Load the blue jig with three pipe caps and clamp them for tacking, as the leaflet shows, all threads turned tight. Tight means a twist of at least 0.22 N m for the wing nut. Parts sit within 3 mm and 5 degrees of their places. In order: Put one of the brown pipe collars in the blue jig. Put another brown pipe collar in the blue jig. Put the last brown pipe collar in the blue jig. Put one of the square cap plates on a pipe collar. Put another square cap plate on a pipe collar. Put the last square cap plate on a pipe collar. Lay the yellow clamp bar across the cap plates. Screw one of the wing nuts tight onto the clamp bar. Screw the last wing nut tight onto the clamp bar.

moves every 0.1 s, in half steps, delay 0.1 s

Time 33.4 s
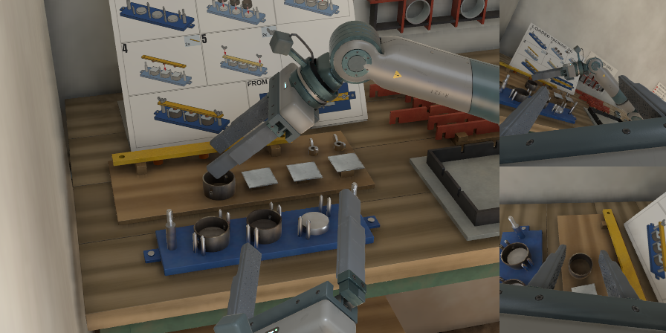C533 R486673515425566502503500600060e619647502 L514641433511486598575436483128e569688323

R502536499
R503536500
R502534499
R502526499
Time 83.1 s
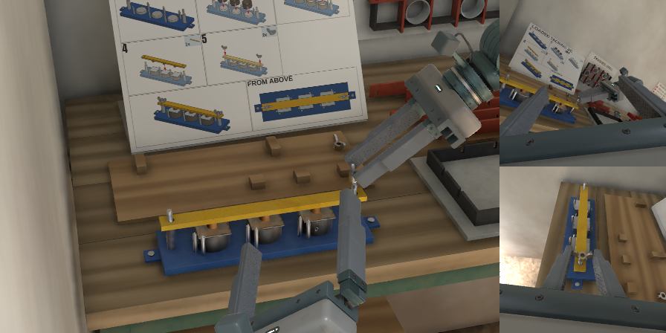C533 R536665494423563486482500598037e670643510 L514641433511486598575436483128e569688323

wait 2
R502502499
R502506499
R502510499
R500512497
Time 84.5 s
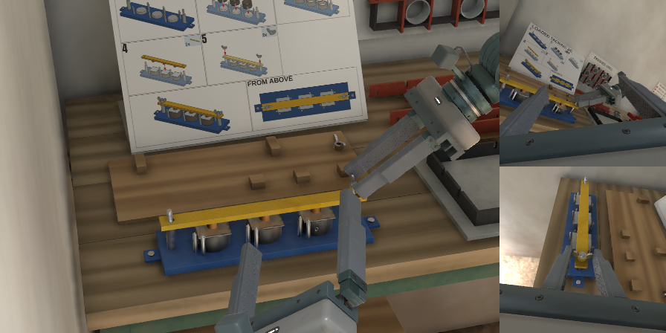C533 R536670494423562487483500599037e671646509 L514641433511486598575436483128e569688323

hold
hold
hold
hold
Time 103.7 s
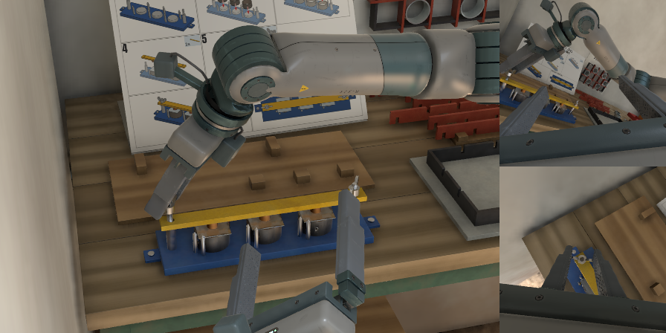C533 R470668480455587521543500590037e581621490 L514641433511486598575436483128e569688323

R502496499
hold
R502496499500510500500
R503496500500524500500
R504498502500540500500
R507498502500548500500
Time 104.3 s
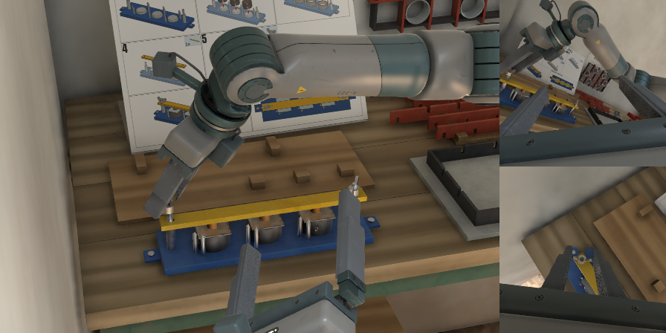C533 R470668480457587524549500587037e580621489 L514641433511486598575436483128e569688323

R507498502501544502500e469488471
hold
hold
hold
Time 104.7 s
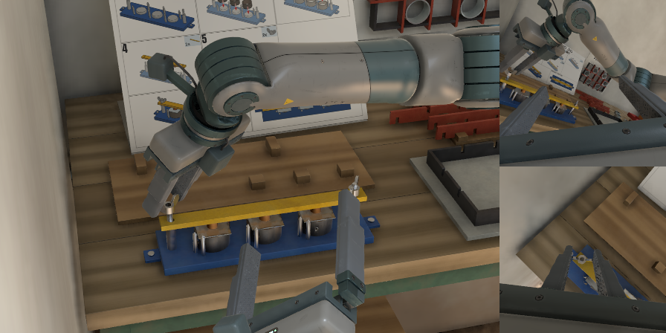C533 R470668480463587533566500575037e576620485 L514641433511486598575436483128e569688323

hold
hold
R502498499500500500500
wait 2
R501498502
R501502502
R501506502
R503510500
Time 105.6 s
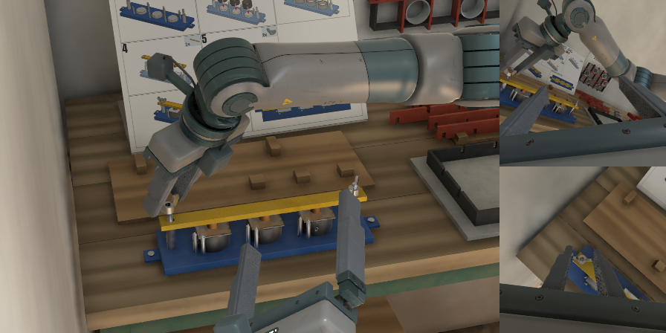C533 R470668481463587533567500574037e575619485 L514641433511486598575436483128e569688323

R503498500
hold
hold
hold
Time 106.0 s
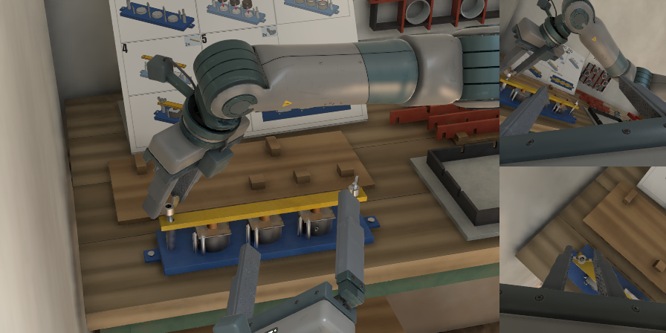C533 R470668481463587533567500574037e576620485 L513641433511486598575436483128e569688323

hold
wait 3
R502502499
R502504499
R502506499
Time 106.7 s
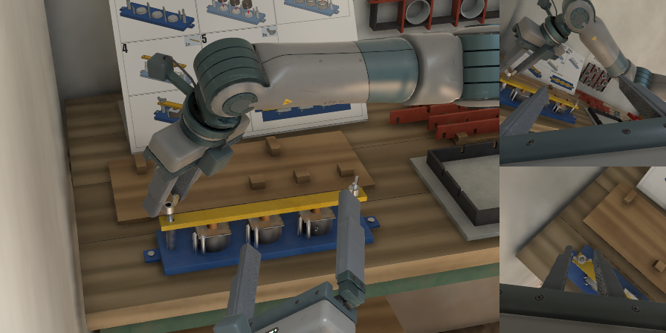C533 R470668481463587533567500574037e576619485 L514641433511486598575436483128e569688323

R502506499
R502506499
R503506500
R503506500
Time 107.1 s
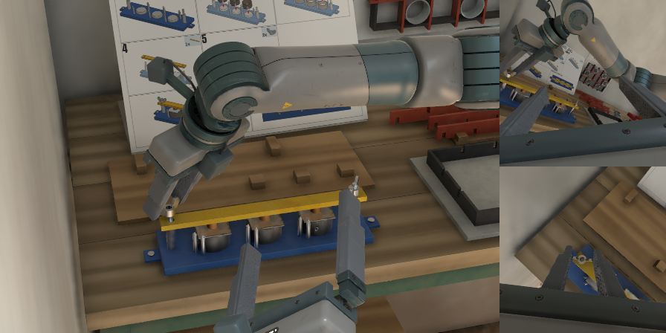C533 R470669481463587534567500574037e576620484 L514641433511486598575436483128e569688323

hold
R503504500
hold
R502504499
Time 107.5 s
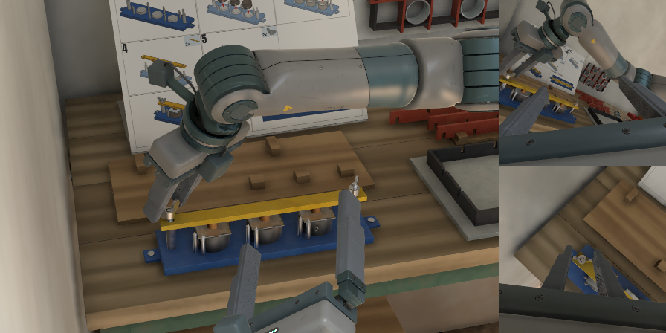C533 R470670481463587533567500574038e576621484 L514641433511486598575436483128e569688323

R502504499
R502506499
hold
hold
R502504499
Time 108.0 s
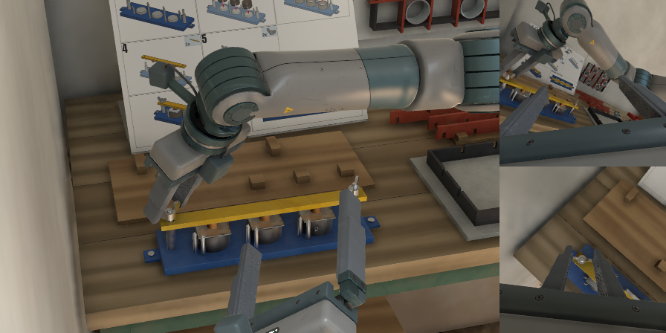C533 R471671481463587534567500574037e576621484 L514641433511486598575436483128e569688323

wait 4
R500502497
R499502498
R500504500
hold
R501502502
hold
R503504500
hold
R506504501
R504502499
R503504498
R505504496
hold
R504502495
R502504493
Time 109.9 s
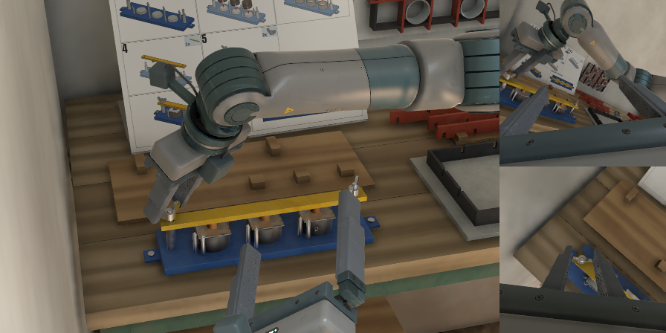C533 R471671481463586534567500574037e576621485 L514641433511486598575436483128e569688323

R501504494
hold
R499502496
R498502494
hold
R498504497
R496504498
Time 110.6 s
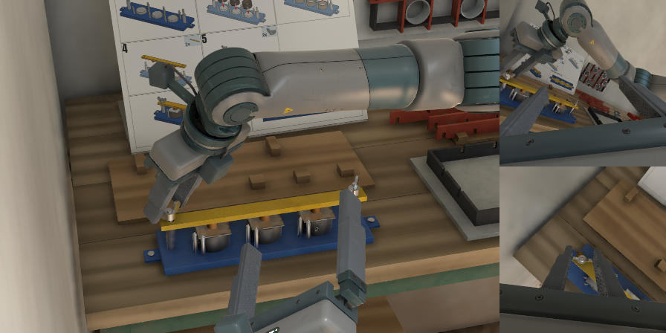C533 R471671481463587534567500574037e576621484 L514641433511486598575436483128e569688323

R497502500
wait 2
R498502501
R501504502
R503502500498502501500
R506502501
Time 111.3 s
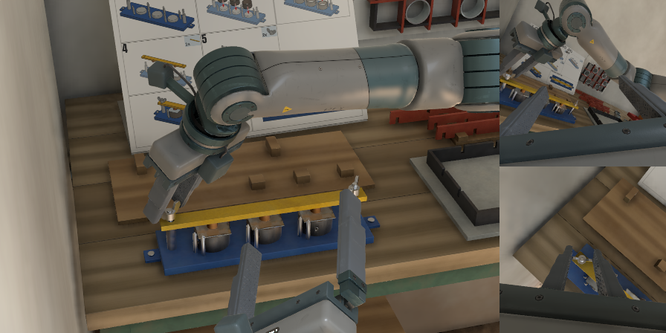C533 R471671481464587534567499574037e576621484 L514641433511486598575436483128e569688323

R508504501
hold
R510502500
hold
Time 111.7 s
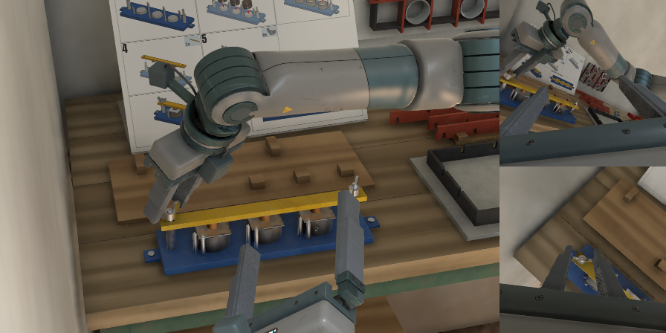C533 R471671481463587534568500574037e576621485 L513641433511486598575436483128e569688323

R508504501
hold
R510504500
R513504501
hold
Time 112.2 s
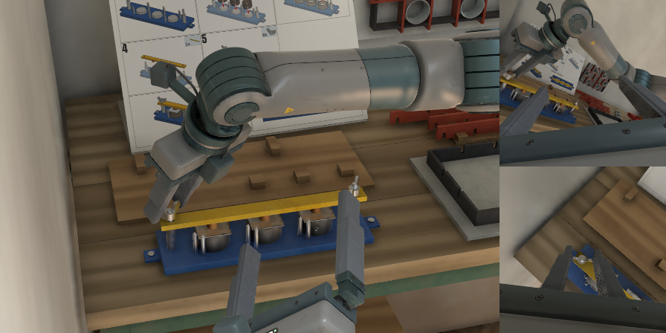C533 R471671481463586534568501574037e576621485 L513641433511486598575436483128e569688323

R508504501
R504504502502500499500
hold
R500500503
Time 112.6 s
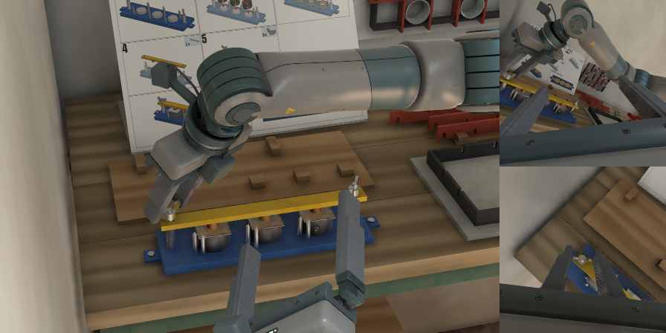C533 R471671481462586534568501574037e577621485 L514641433511486598575436483128e569688323

R498498501500500500500
R497496502
R496498501
R496500501
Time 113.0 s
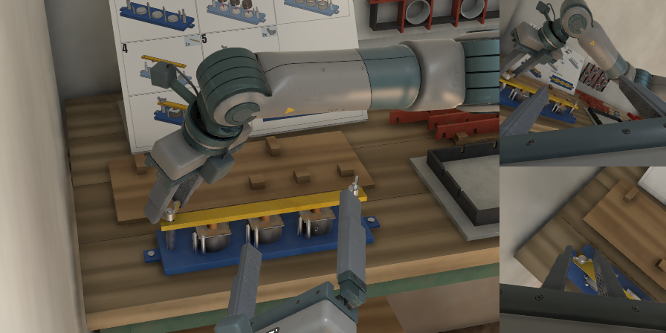C533 R471671481463587533568501574037e576621485 L514641433511486598575436483128e569688323

R497502500
R497504500
hold
R499506498
R502506499500498500500
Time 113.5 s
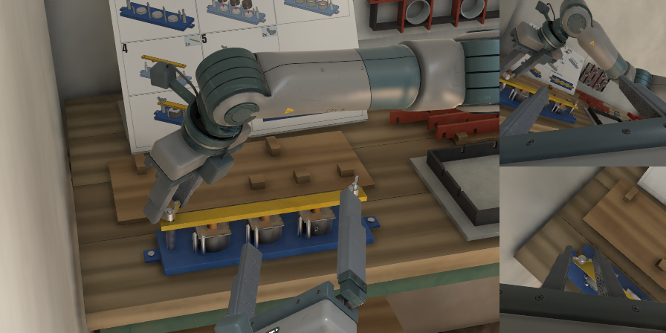C533 R471671481463586534568500574037e576621484 L514641433511486598575436483128e569688323

hold
R502504499499498498500
hold
R503504498499500498500
hold
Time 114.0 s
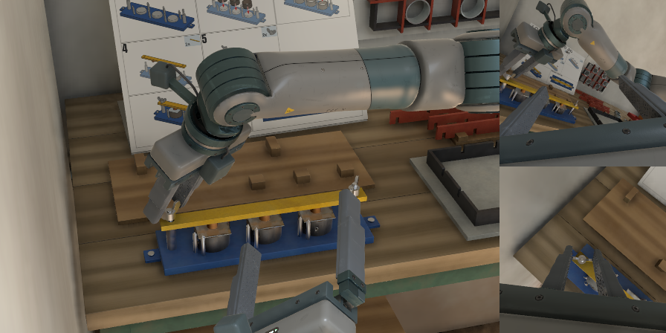C533 R471671481463587533567500574037e576621485 L514641433511486598575436483128e569688323

R503502498
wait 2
R496502495
R496500495
R498496497
R499496498
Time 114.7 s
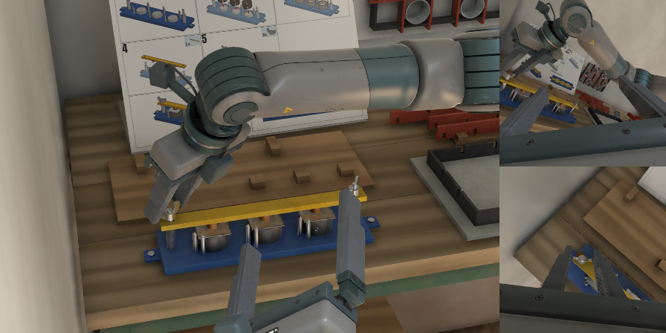C533 R471671481463587534568500574037e576621484 L514641433511486598575436483128e569688323

R499498498
R499500498
R498502497
R498504497
hold
R499504498
hold
R500504497
R502504496
hold
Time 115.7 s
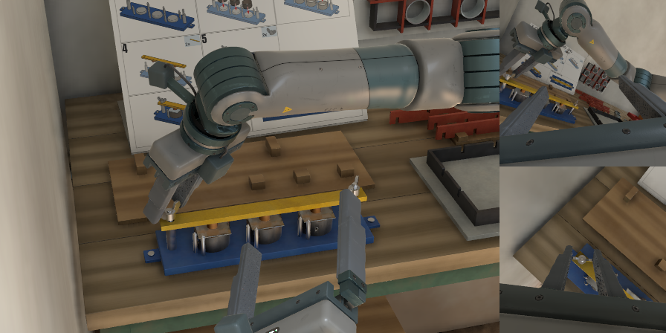C533 R471671481463587534568500574037e576621484 L514641433511486598575436483128e569688323

R504502495
R505504494
R506504491
R507502490
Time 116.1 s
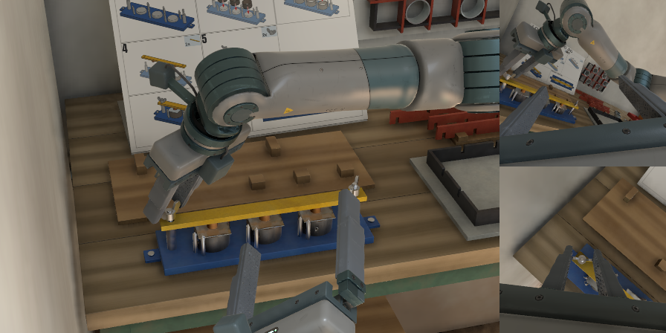C533 R471671481463586534568500574037e576621484 L514641433511486598575436483128e569688323

hold
R509504486
R508504487
R506502488
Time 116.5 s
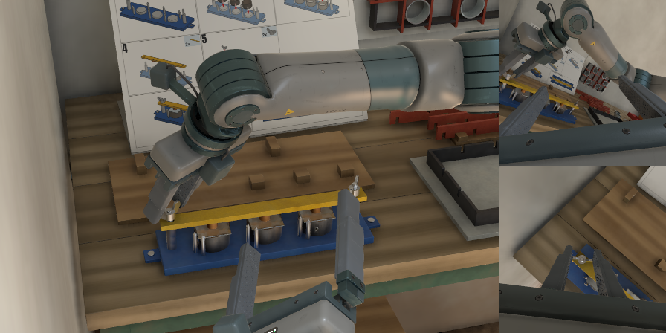C533 R471671481462586534568500574037e576621485 L513641433511486598575436483128e569688323

R504502492
hold
R504504495
hold
R502502496
hold
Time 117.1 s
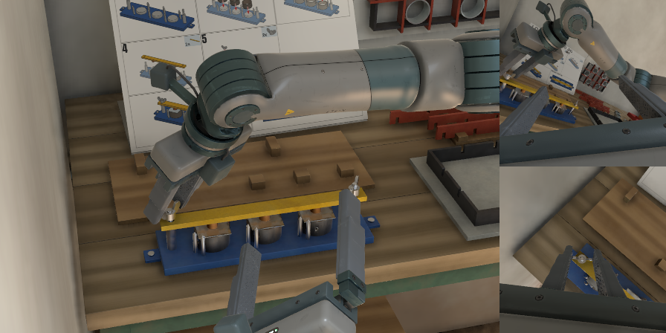C533 R471671481463586534568500574037e576621485 L514641433511486598575436483128e569688323

R502504499
hold
R501502502
hold
R501504502499502498500
R502504499500502500500
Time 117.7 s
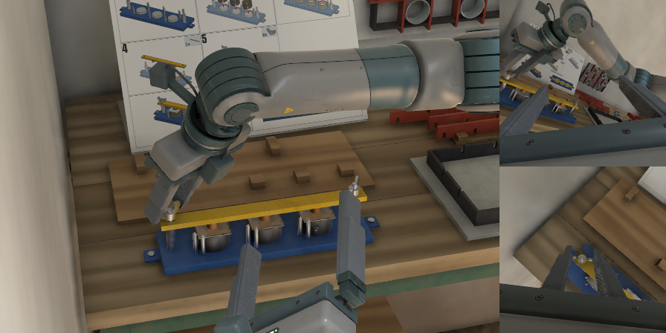C533 R471671481463587534567500574037e576621484 L514641433511486598575436483128e569688323

hold
R499502498
R498504497
R496504498
R495502496
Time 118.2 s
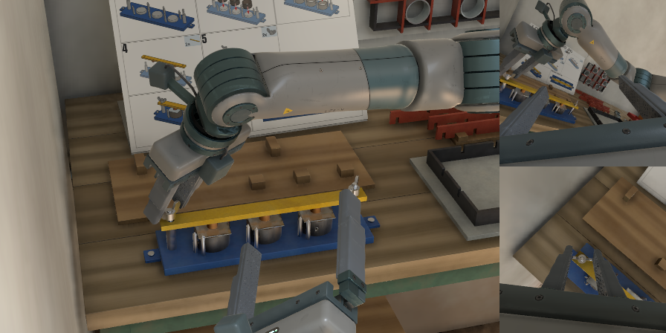C533 R471671481464587534568500573037e576621484 L514641433511486598575436483128e569688323

R492502496
hold
hold
R495498496
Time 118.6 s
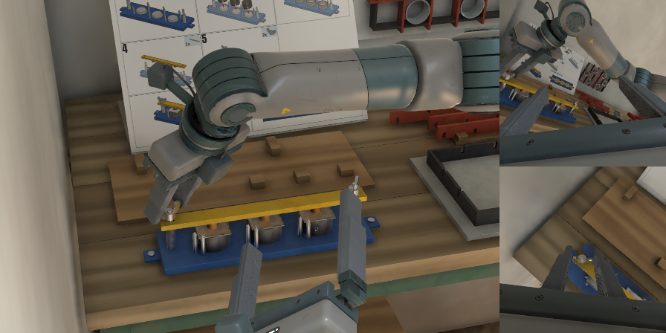C533 R471671481465587534569499573037e575620483 L514641433511486598575436483128e569688323

R499496496
R503496498500500503500
R506498498500502503500
R509500499
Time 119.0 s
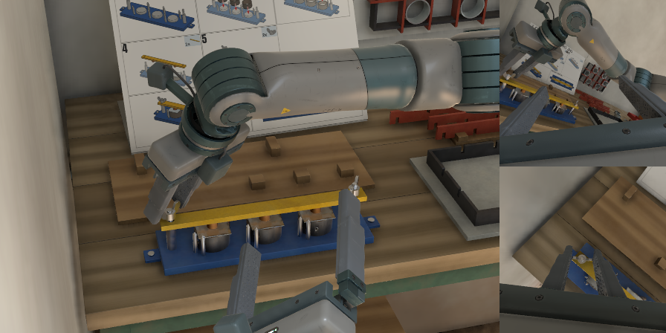C533 R471671481464587534569499573037e575620484 L513641433511486598575436483128e569688323

R510502497498504501500
hold
hold
R508502497499500498500
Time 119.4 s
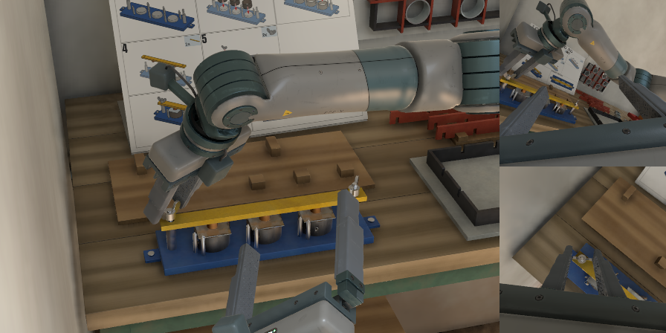C533 R471671481464586535570500572037e576621484 L513641433511486598575436483128e569688323

R506502498
R503500500499498498500
R501498502
R500496503
R498498501
R497500502
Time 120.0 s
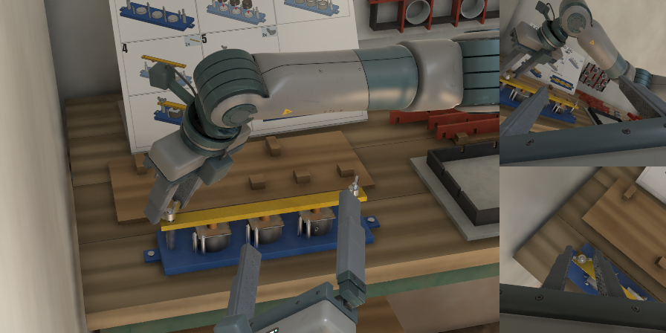C533 R471671481464587534569500572037e576621484 L514641433511486598575436483128e569688323

R497502502
R497504502
R498506504
R500504503
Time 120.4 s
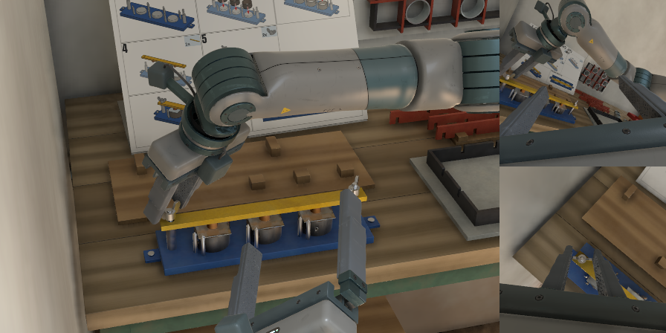C533 R471671481465587534569500572037e575621483 L514641433511486598575436483128e569688323

R501502502
R503500500
R506498498
hold
R509500499
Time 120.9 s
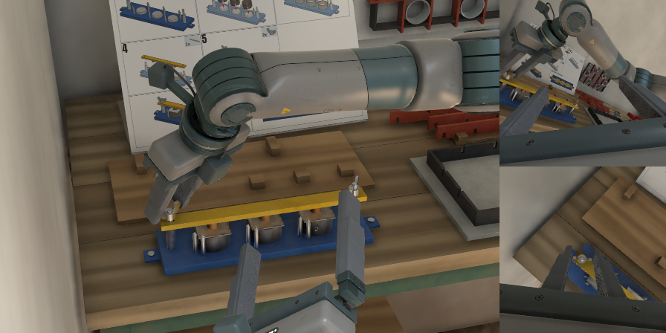C533 R471671481464587534569500572037e575621484 L514641433511486598575436483128e569688323

hold
R509502499
hold
R504502499
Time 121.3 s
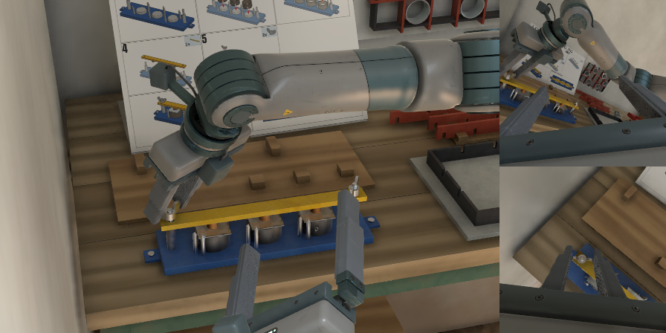C533 R471671481464586535569500572037e576621484 L513641433511486598575436483128e569688323

hold
R503502500
R501498502
R501496502
R498496501
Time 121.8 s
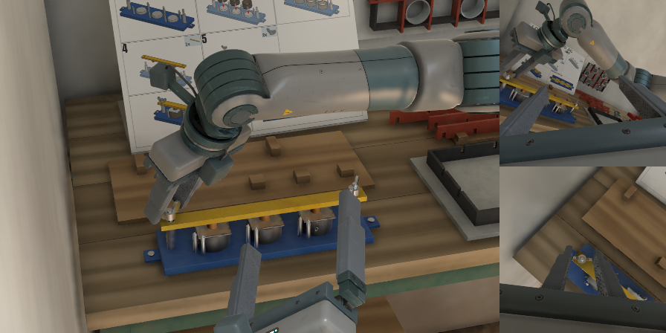C533 R471671481464587535569500572037e576621484 L514641433511486598575436483128e569688323

R498500501
hold
R498502501
R498504501
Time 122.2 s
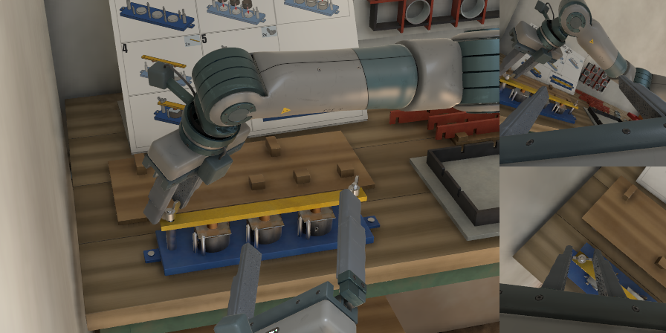C533 R471671481464587534569500572037e575621484 L514641433511486598575436483128e569688323

hold
R498504504
hold
R496504505
R498502507
hold
R499498506
R504496505
R505496504
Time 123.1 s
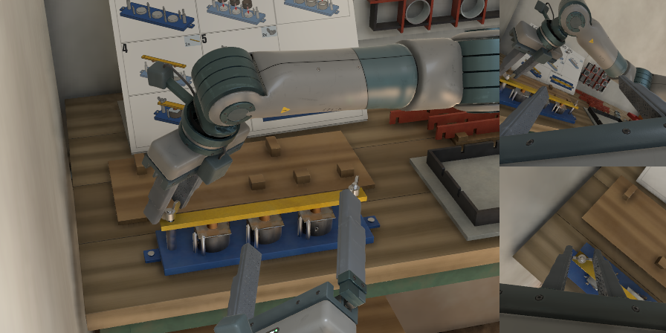C533 R471671481465587534569500572037e575620484 L514641433511486598575436483128e569688323

R508498501
R509500499
R509502499
R509504499
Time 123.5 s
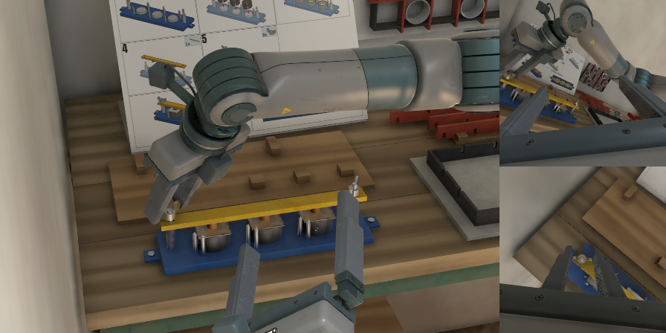C533 R471671481464587534569500572037e576621484 L513641433511486598575436483128e569688323

hold
R506504498
R504502499
R503500500
hold
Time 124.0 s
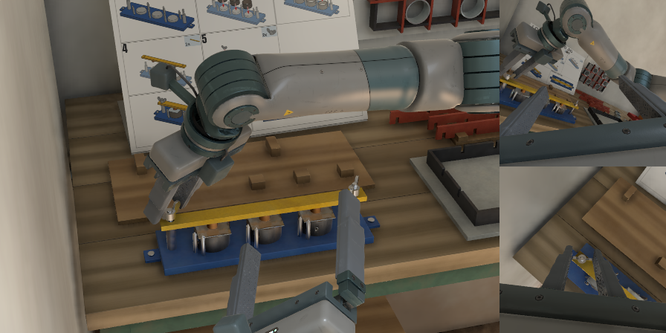C533 R471671481463586535569500572037e576621484 L514641433511486598575436483128e569688323

R503498500
hold
hold
R503498500500500500510
R503498500500500500508
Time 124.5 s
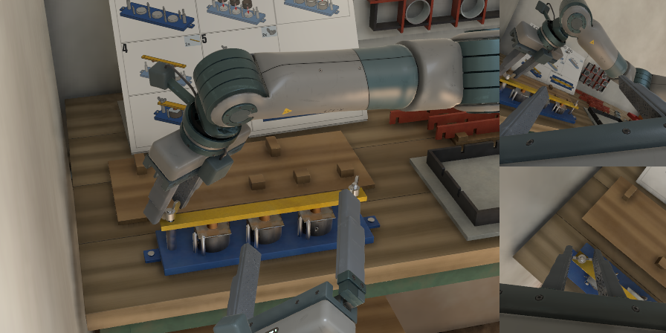C533 R471671481464587534569500572042e576621484 L514641433511486598575436483128e569688323

R506498495
R526498474
R549498459500500500490
R565498477
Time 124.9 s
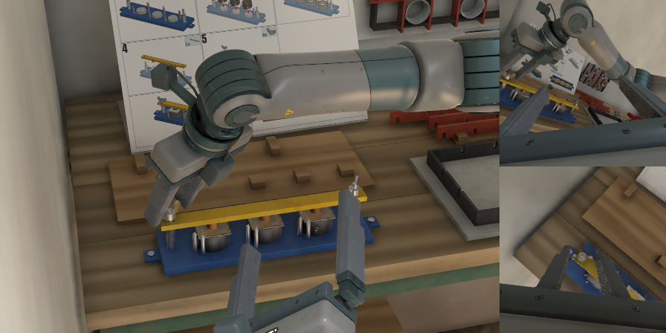C533 R472671479464587534569500572038e576621484 L514641433511486598575436483128e569688323

R566498499500498497500
R533498515500496497500
R488498511499490498500
R453498510500488500500
